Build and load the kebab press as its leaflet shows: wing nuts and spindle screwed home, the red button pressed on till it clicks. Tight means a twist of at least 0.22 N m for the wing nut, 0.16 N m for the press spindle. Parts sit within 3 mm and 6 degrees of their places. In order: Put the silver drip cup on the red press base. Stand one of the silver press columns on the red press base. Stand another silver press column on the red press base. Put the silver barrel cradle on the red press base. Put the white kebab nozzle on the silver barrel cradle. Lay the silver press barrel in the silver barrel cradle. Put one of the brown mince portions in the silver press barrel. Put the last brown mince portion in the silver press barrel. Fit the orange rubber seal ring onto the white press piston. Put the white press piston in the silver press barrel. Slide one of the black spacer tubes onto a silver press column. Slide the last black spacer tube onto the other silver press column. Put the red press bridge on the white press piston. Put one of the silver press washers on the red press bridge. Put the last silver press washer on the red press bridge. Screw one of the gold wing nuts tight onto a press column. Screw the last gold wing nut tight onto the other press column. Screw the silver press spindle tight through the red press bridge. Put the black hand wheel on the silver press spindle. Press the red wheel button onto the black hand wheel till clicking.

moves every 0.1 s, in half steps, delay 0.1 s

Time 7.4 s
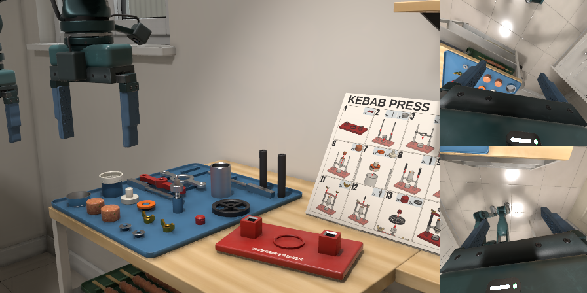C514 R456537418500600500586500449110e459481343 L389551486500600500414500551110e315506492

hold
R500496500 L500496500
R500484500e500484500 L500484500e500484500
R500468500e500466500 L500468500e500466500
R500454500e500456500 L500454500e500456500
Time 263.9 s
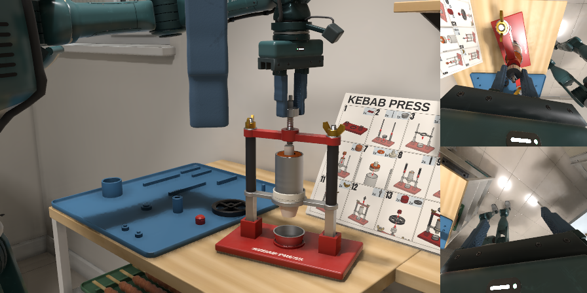C514 R497512333500600500503500400110e435456291 L530540471499600500406499466029e473492517

L499500499500610500500
L499500499500612500500
L500500500500606500500
L500500500500582500500
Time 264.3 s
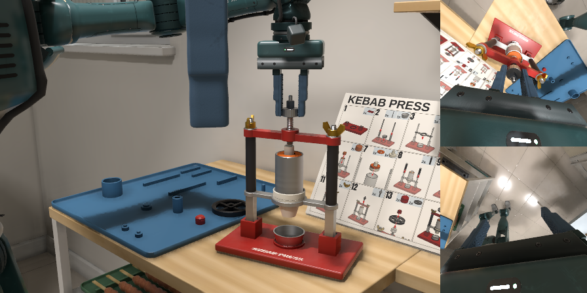C514 R497512334500600500503500400110e435456292 L530540470499600500407500537029e473493517

L500500500500554500500
L500500500500542500500
L500500500500540500500
L500500500500538500500
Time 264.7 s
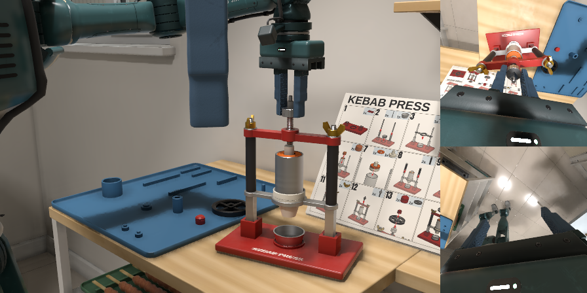C514 R497512334500600500503500400110e435456292 L530540471499600500439500579029e473493517

L500500500500540500500
L500500500500540500500
L500500500499538499500
L500500500500500500500
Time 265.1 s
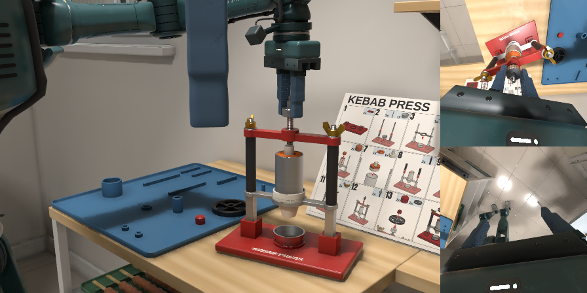C514 R497512334500600500503500400110e435456292 L530540471499600500461500592029e473493517

hold
hold
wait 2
L500500500500500500500
L500500500500514500500
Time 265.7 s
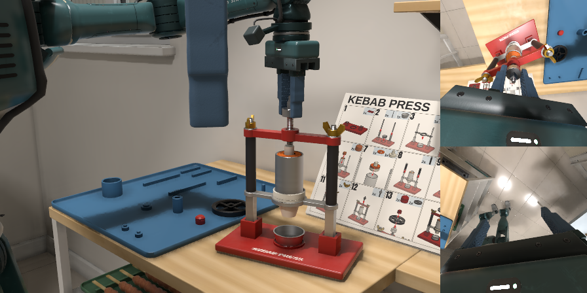C514 R497512334500600500503500400110e435456292 L530540471499600500461500592029e473493517

L500500500500530500500
L500500500500538500500
L500500500500538500500
L500500500500524500500
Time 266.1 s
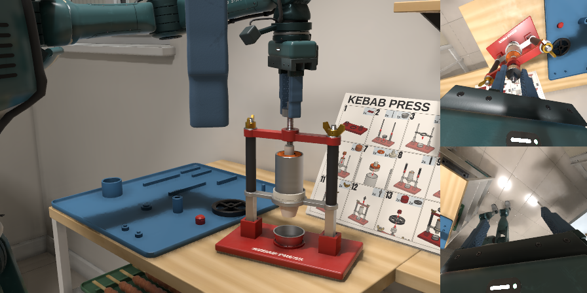C514 R497512334500600500503500400110e435456292 L530540471499600500478500598029e473494517

hold
hold
L500500500500502500514
L500500500500502500511
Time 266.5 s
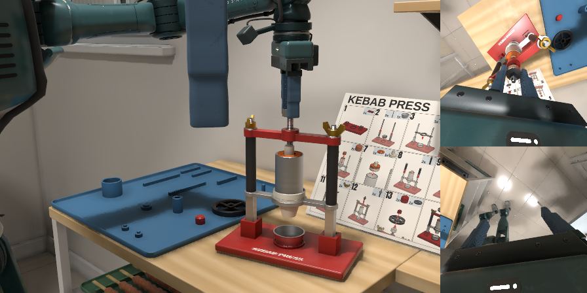C514 R497512334500600500503500400110e435456292 L530540471499600500488500599029e473494517

hold
hold
hold
hold
L500486500
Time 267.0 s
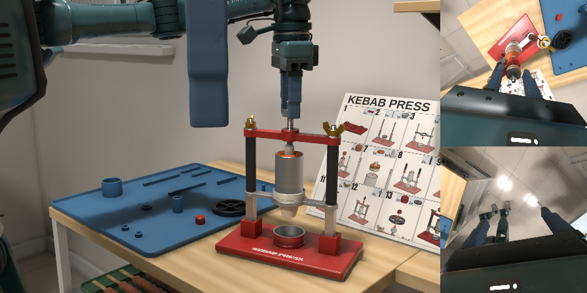C514 R497512334500600500503500400110e435456292 L530540471499600500489500599040e473494517

L500466500
L499438499
L497418500500498500500
L496418504500492500500e497454494
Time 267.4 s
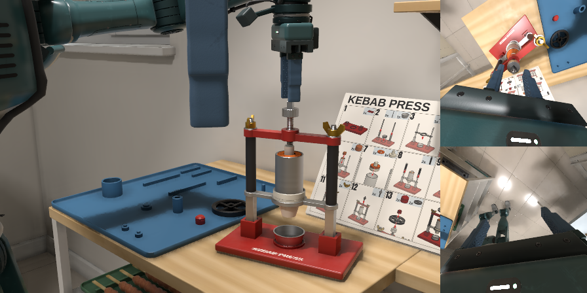C514 R497512334500600500503500400110e435456292 L530530471499600500488500599040e473491516

L493432510501484501500e491448497
L492456517501472501500
L488482524500460500500
L483512536500444500500
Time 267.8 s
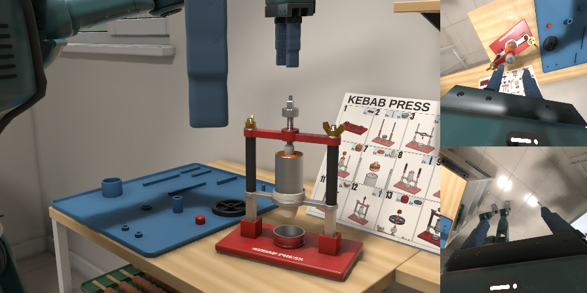C514 R497512333500600500503500400110e435457292 L529517473499600500472500596040e472481516

L479536543500432500540
L477550547500426500540
L477554547500424500540
L476556546500424500540
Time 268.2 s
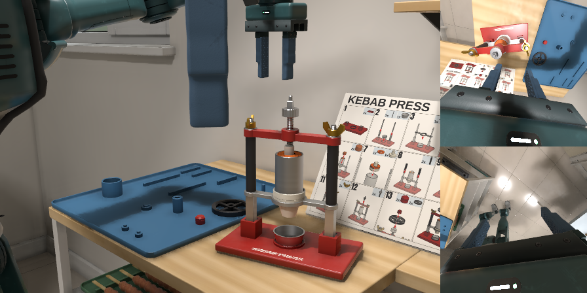C514 R497512334500600500503500400110e435457292 L524525483499600500428500570054e466485524

L476556546500422500540e460518537
L477556547500422500536e460518534
L477556547500424500500e460516531
L477556547500424500500e458518530
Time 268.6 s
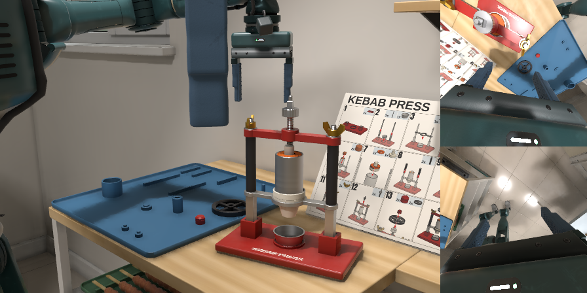C514 R497512334500600500503500400110e435456292 L519538493499600500402499518090e457489532

L476554546500424500500
L476556546500422500500
L477556547500422500500
L477554547500424500500
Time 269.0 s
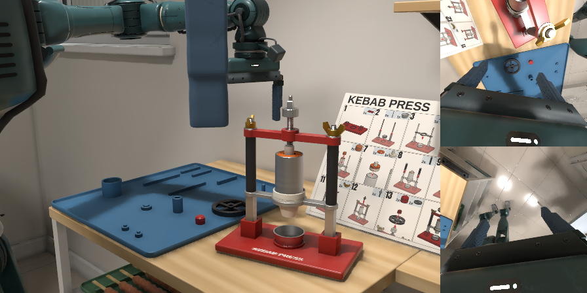C514 R497512333500600500503500400110e435456291 L513550503499600500408499460104e449494537

L476554546500424500500
L476556546500424500500
L477558547500424500500
L479564546500426500500
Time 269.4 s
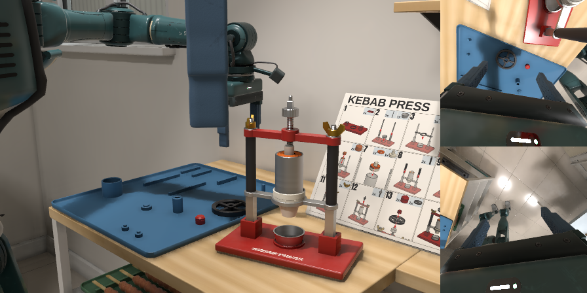C514 R497512334500600500503500400110e435456291 L507564515499600500451499413104e439499542

L479576543500432500500
L481592535500444500500
L487602526500456500500e506520497
L493592516501472499500e514516494
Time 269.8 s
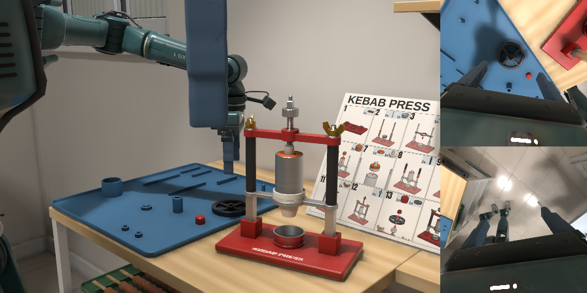C514 R497512334500600500503500400110e435456291 L503581522499600499489499401104e436502543

L497572509501486499500
L499550501
L500534500
L500520500500500500500
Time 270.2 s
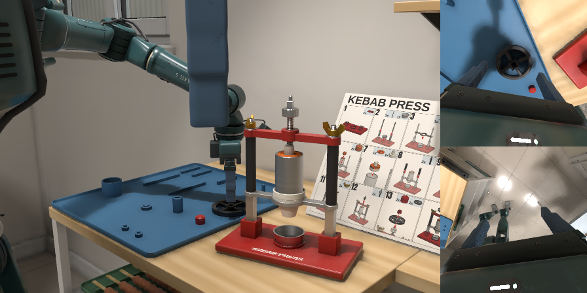C514 R497512334500600500503500400110e435456292 L503595524499600500499500400104e439505541

L500512500
L499508499
hold
L500502500
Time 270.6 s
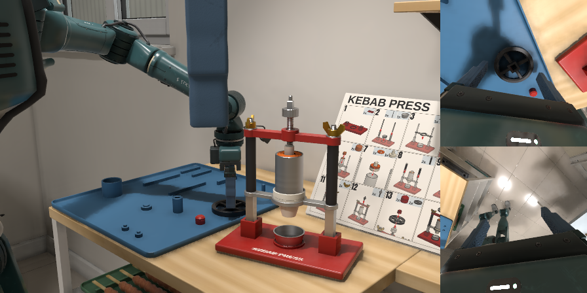C514 R497512334500600500503500400110e435456292 L503598524499600500499500400104e440507541

hold
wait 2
L500508500
L500516500
L501524501
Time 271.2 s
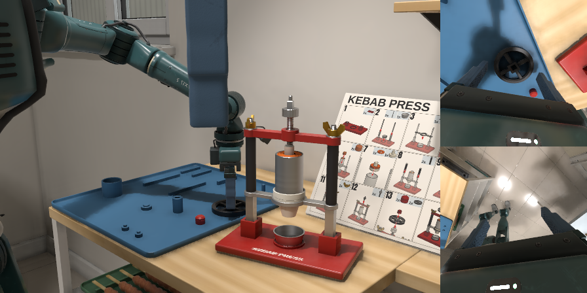C514 R497512333500600500503500400110e435456292 L503599524499600500499500400104e440507541

L501528501
L500524500
L500514500
hold
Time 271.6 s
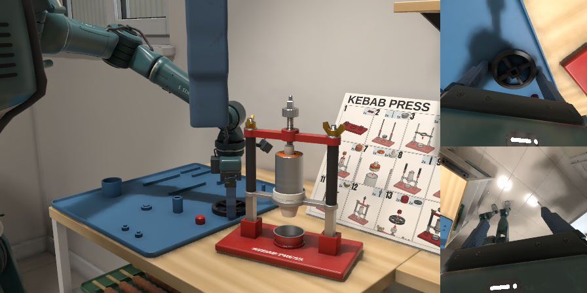C514 R497512334500600500503500400110e435456292 L503604524499600500499500400104e442509540

hold
L500500500500500500475
hold
hold
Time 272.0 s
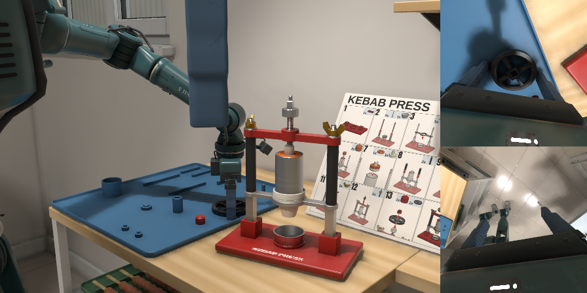C514 R497512334500600500503500400110e435456292 L503605524499600500499500400097e442509539

hold
hold
hold
hold
L500500500500500500490
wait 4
L500484500
L500464500
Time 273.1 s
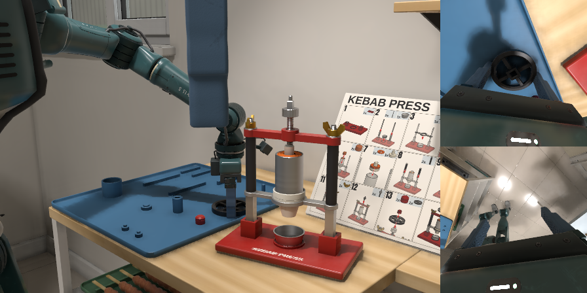C514 R497512334500600500503500400110e435456292 L503605524499600500499500400086e442509539

L501434499
L501406499
L504386493500498500500
L507380487
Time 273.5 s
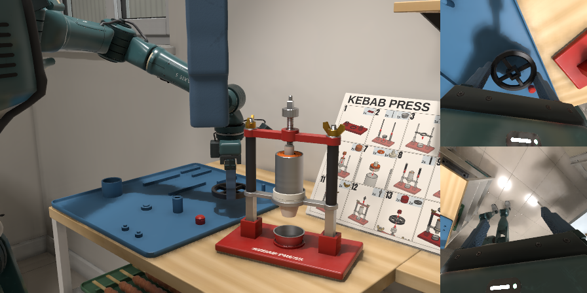C514 R497512334500600500503500400110e435456292 L503591523500600500499500400086e438505542

L509378479500496503500
L513378471500494503500e507468501
L520384461500494500500
L525388453500494500500
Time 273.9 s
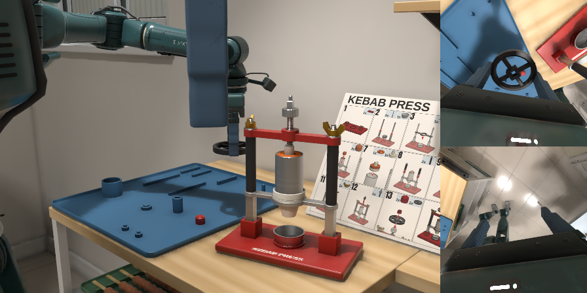C514 R497512334500600500503500400110e435456292 L505564519499600500502500400086e436498543

L529394443499492501500
L535402431499490501500
L540412422500488500500
L543422417500486500500
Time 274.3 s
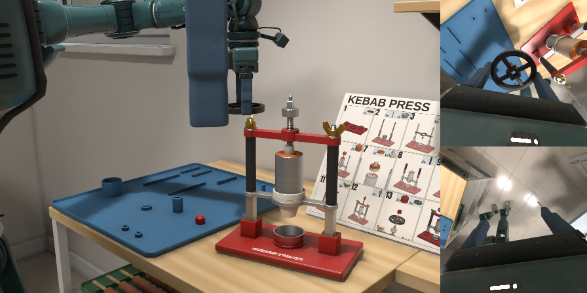C514 R497512334500600500503500400110e435456292 L513539504499600500510500400086e449491537

L547430410500486500500e576462445
L550440404500486500500e576462437
L548454408500486500500e566468436
L541470418499488499500
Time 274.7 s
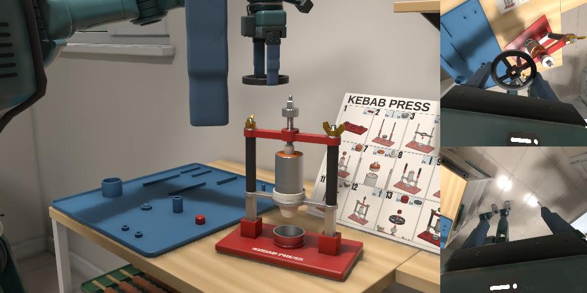C514 R497512334500600500503500400110e435456292 L522525487499600500519500402086e462485527

L533490435499490499500
L524508454500494500500
L515522473500496500500
L507526487
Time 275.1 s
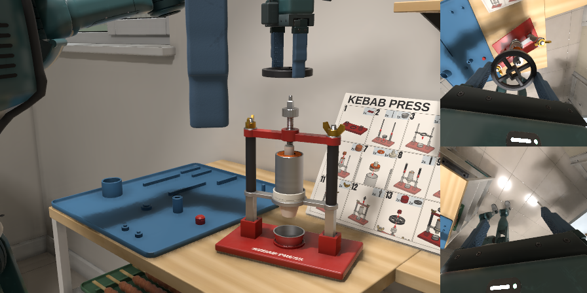C514 R497512333500600500503500400110e435456292 L530522473499600500527500404086e472482516

L503522497
L500514500
L500508500
L500504500
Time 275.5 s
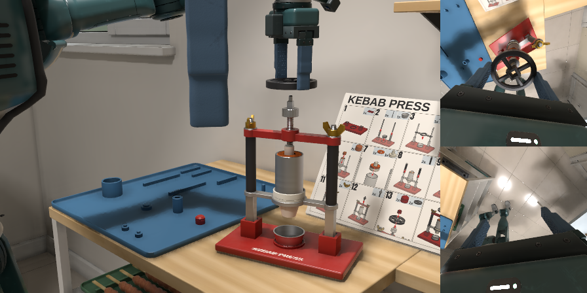C514 R497512334500600500503500400110e435456292 L531527471499600500527500404086e473484516

L500502500
L500502500
hold
hold
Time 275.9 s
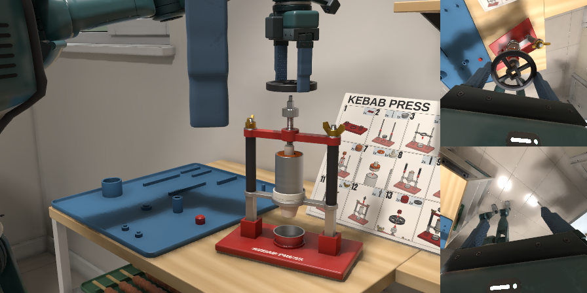C514 R497512334500600500503500400110e435456292 L531528471499600500527500404086e473484516

hold
L499502499
L499506499501500499500
L499510499
L499510499501500499500
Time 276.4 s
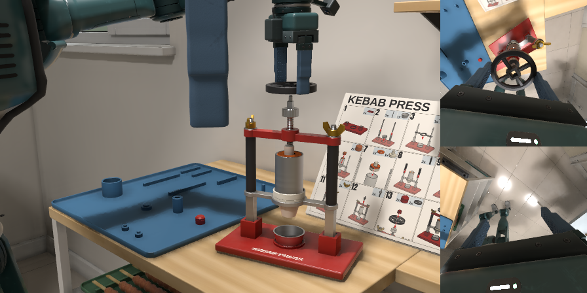C514 R497512334500600500503500400110e435456292 L531529471500600500527501404086e472484516

L500510500
L501510501
L500512500
L500512500
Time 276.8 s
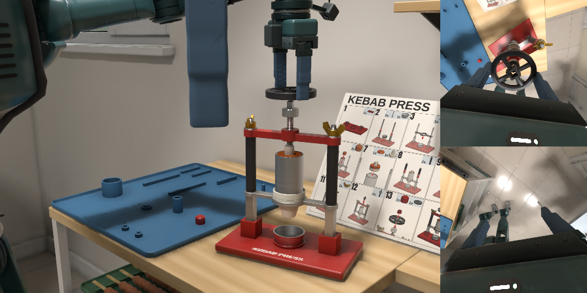C514 R497512334500600500503500400110e435456292 L530532471500600501527501404086e472486516

L500512500
L500512500
L500510500
L500514500
